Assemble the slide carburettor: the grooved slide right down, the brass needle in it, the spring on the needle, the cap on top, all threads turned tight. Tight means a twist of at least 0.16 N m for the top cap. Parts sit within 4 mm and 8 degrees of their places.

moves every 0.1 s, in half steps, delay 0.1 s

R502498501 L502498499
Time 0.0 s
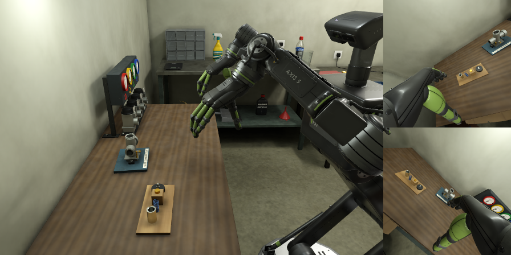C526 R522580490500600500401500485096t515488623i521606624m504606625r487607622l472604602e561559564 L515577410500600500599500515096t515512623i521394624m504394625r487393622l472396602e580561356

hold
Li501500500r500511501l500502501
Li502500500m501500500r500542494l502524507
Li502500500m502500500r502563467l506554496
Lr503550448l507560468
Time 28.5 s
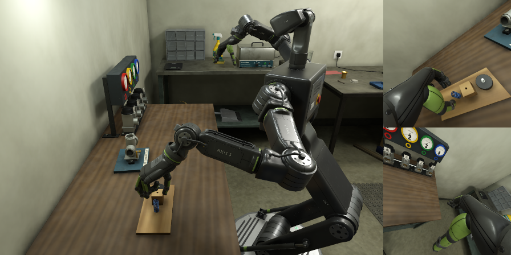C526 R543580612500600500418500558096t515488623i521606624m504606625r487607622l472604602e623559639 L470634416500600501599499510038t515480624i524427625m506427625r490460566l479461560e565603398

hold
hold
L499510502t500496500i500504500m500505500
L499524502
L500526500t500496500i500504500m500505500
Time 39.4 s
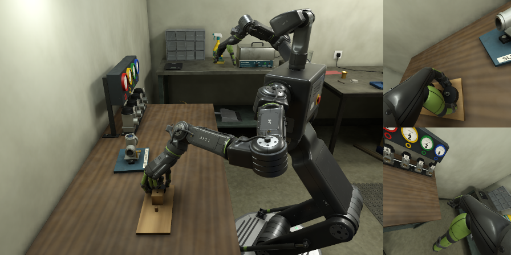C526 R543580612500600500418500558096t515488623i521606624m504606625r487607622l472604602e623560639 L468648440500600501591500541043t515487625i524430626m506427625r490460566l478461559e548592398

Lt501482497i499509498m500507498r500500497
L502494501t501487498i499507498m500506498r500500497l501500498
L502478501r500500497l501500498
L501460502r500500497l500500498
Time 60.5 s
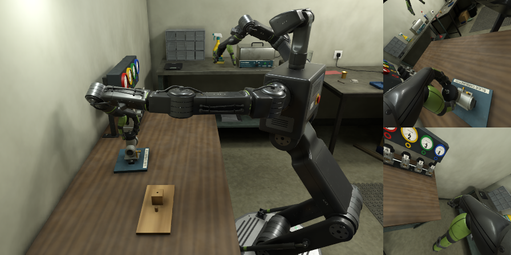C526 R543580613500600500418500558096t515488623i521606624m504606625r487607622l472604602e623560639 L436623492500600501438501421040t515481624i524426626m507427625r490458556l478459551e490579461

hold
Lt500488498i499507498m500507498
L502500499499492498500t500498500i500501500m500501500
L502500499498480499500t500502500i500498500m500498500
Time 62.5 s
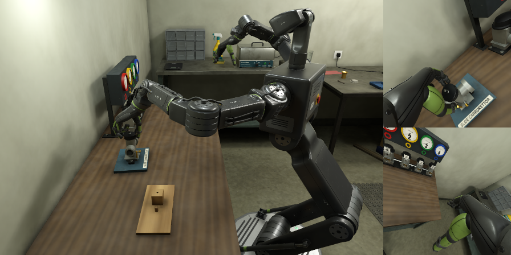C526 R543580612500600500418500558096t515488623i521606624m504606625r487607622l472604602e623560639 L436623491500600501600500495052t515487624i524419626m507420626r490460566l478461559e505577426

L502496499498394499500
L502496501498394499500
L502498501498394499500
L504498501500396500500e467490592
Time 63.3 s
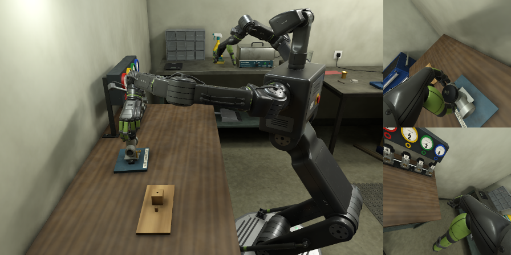C526 R543580613500600500418500558096t515488623i521606624m504606625r487607622l472604602e623559639 L436623491500600501506499600052t515487624i524419626m507420626r490460566l479461559e491569462

L502496501500458500500
hold
hold
hold
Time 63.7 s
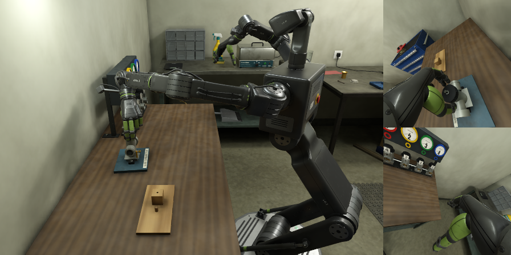C526 R543580613500600500418500558096t515488623i521606624m504606625r487607622l472604602e623559639 L436623492501600500472500596052t515487624i524419626m507420626r490460566l479461559e490569471

hold
Lt500495500i500505500m500505500
hold
L502496499500504500500t500495500i500505500m500505500
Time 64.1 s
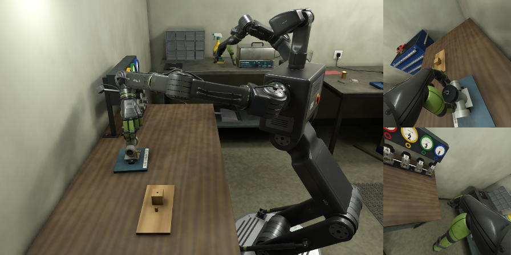C526 R543580613500600500418500558096t515488623i521606624m504606625r487607622l472604602e623559639 L436623491500600500473500596047t515485624i524422626m507422626r490460566l479461559e490569471

L502496499500506500500t500501500i500506500m500506500
L502498499500514500500i500506500
L502498499500526500500i500506500m500500499
L502498499502548501500t500491499i499503499m500503499
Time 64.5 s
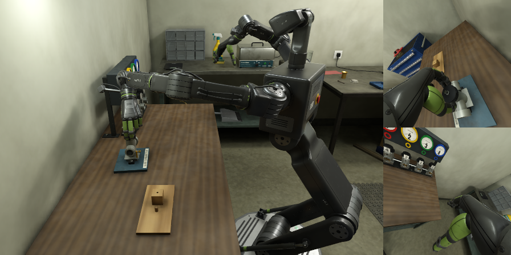C526 R543580613500600500418500558096t515488623i521606624m504606625r487607622l472604602e623559639 L436623491501600500481500598043t515485624i524428626m506427626r490460566l479461559e490568470

L502498501502570501500t501483498i499505499m500506498r500500497l500500498e513480445
L502498501500590500500t501477496i499508498m500510498l501500497
L502498499500602500500i499509498m500509497r500500497
L502498499500606500500t500481496i499510498m499510497r500500497l501499498e528504408
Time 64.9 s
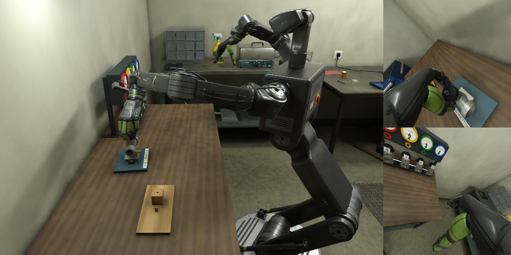C526 R543580613500600500418500558096t515488623i521606624m504606625r487607622l472604602e623560639 L436623491500600500538500592040t516482624i524428626m507427625r490460563l479461557e493565458

L504500499501608498500t500479496i499511498m499511497r500500497l501500498
L504500499501608498500r500500497l500500498
L504500499501608498500r500500497l500500498
L505500497501606498500l500500498
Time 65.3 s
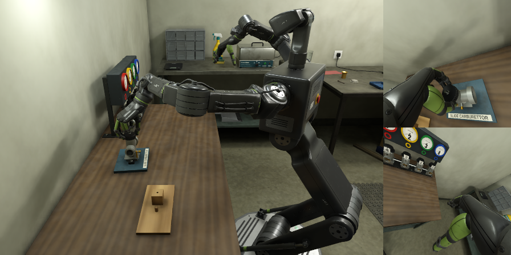C526 R543580612500600500418500558096t515488623i521606624m504606625r487607622l472604602e623559639 L436623492500600500594500535040t516482624i525428626m506427625r490460560l479460554e500568437

L503502497502602501500
L503502497502594501500r500499498l500499498
L503502497501588498500
L503502497501584498500
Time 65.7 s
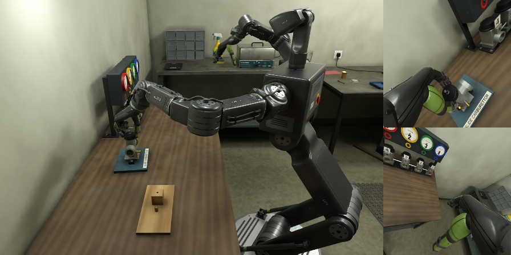C526 R543580612500600500418500558096t515488623i521606624m504606625r487607622l472604602e623559639 L436623492499600500592501461039t516482624i525427626m506427626r490460557l479459552e508576424

L503502497501580498500t499480495r499499499l500499499
L503502497501580498500
L503502497501582498500
L501502498501582498500r500498499
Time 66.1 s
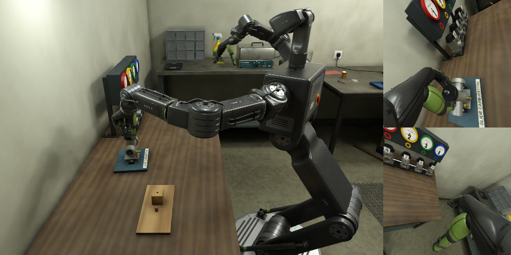C526 R543580613500600500418500558096t515488623i521606624m504606625r487607622l472604602e623559639 L436623492499600500552501415039t515482624i525427626m506427626r490459556l478458551e507578424

L502502499499588496500
L502502499499596496500
L502502499499596498500
L502500499499588498500
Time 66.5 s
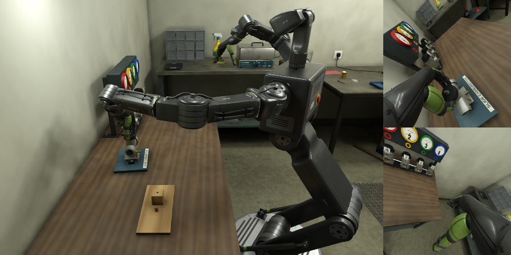C526 R543580613500600500418500558096t515488623i521606624m504606625r487607622l472604602e623559639 L436623492499600500486500401039t515482624i525428626m506427626r490457556l478458551e499577436

L502500499499576498500
L502500499499562498500
L502500499499538498500
L502500499499514498500
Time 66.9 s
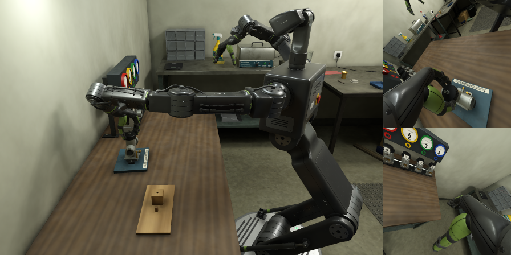C526 R543580613500600500418500558096t515488623i521606624m504606625r487607622l472604602e623559639 L436623492500600501438500421039t515482624i525428626m506427626r490457556l478458551e490578458

hold
L502500499500500500500
hold
hold
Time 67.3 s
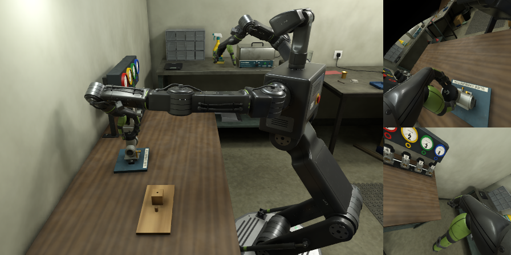C526 R543580613500600500418500558096t515488623i521606624m504606625r487607622l472604602e623559639 L436623492500600501435501424039t515482624i525428626m506427626r490457556l478458551e489578462

L502500501498496499500t499483497i498510498m500510498
L502500501498492499500t499493499i499504499m500504499
L502500499498480499500t500501500i500499500m500499500
L501500498500466500500t500503500i500497500m500497500
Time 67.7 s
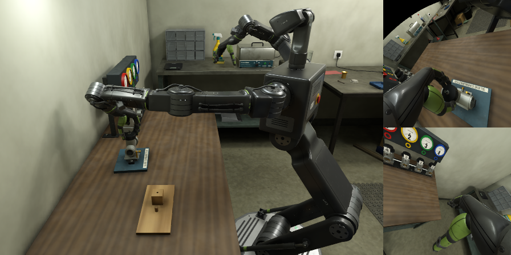C526 R543580613500600500418500558096t515488623i521606624m504606625r487607622l472604602e623559639 L436623492500600500438500421041t515482624i524427626m506426626r490457556l478458551e490578461

L501500498500448500500t501504500i500495500m500496500
L502500501500432500500t501506500i500492500m500494500r500501504l500501503
L504498499502418501500t500503500i499493499r500501503e540496404
L504496499502410499500i499497499m500498499r500502506l501502506
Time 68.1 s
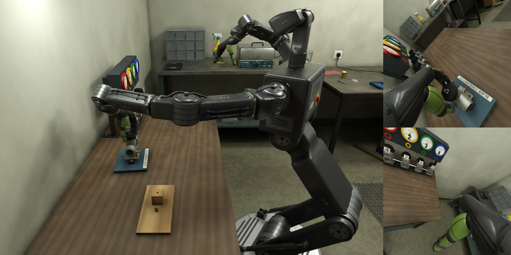C526 R543580612500600500418500558096t515488623i521606624m504606625r487607622l472604602e623559639 L436624492499600499476499403052t515487624i525420626m506420626r490458558l478459552e494579445

L506496502502408499500t500499500i499501500r500501504l500501503
L503496503502408501500r500500504l500500503
L504496501502412501500r500500503l500500502
L504496501500416500500
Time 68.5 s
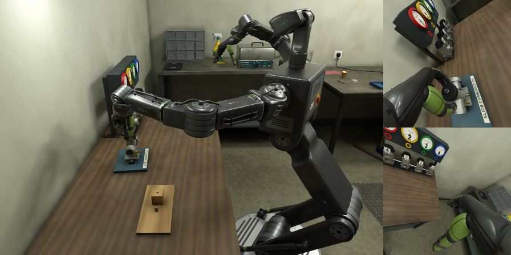C526 R543580612500600500418500558096t515488623i521606624m504606625r487607622l472604602e623560639 L436623491500600500544500410053t515487624i524419626m506420625r490459563l478460557e504579427

L502498501500418500500r500500502
L502496501499418502500r500500502l501500501
L504496501499416502500r500501501e496490505
L502496501500410500500
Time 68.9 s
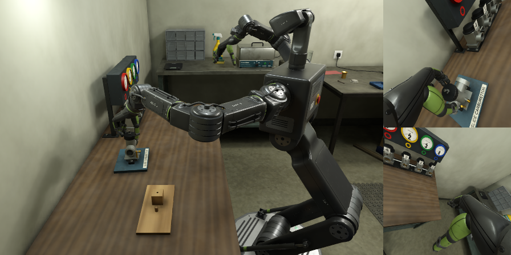C526 R543580612500600500418500558096t515488623i521606624m504606625r487607622l472604602e623559639 L437623491500600500592500460053t515487624i524419626m506420625r490459566l479460559e508579423

L502496501500406500500l500501501
L502498501499402502500e463476553
L502496501499396502500
L502496501498394499500e453470584
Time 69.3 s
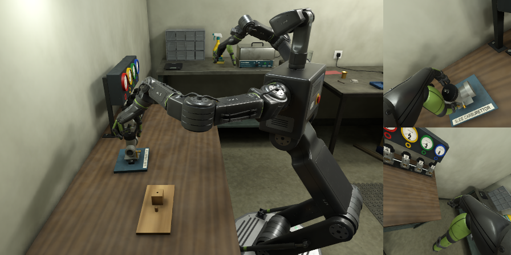C526 R543580612500600500418500558096t515488623i521606624m504606625r487607622l472604602e623559639 L436623491500600501597500522052t515487624i524419626m506420625r490460566l479461560e503576429

L502498499498394499500
L502496499498394499500
L504498501498394499500e466490596
L504498501498398499500e475484595
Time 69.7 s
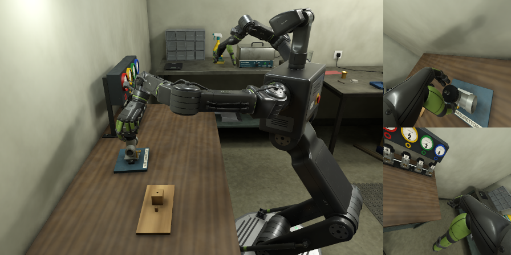C526 R543580613500600500418500558096t515488623i521606624m504606625r487607622l472604602e623559639 L436623491500600501551499586052t515487624i524419626m506420625r490460566l479461560e494572447

L504496499500404500500e481486588
L504496499500414500500e489492578
L504496501499428502500e491496570
L502496501499458502500
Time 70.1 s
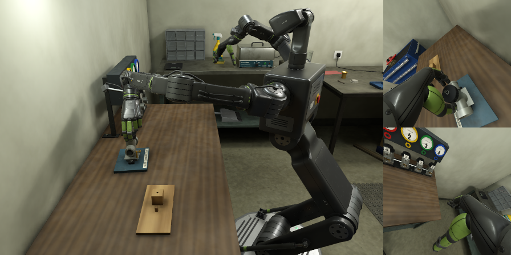C526 R543580613500600500418500558096t515488623i521606624m504606625r487607622l472604602e623559639 L437623491500600500484500599052t515487624i524419626m506420625r490460566l479461560e490569466

L502496499500486500500
hold
L502498499
hold
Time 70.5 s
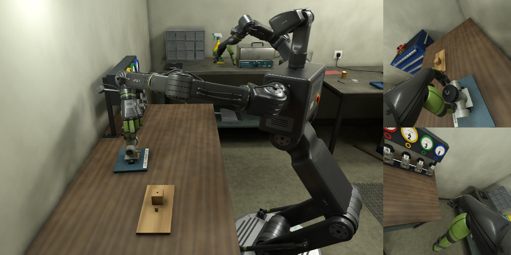C526 R543580613500600500418500558096t515488623i521606624m504606625r487607622l472604602e623559639 L437623491500600500472500596052t515487624i524419626m506420625r490460566l479461560e490569471

hold
Lt500495500i500505500m500504500
hold
L502498499500504500500t500495500i500505500m500504500
L502498499500506500500t500501500i500505500m500504501
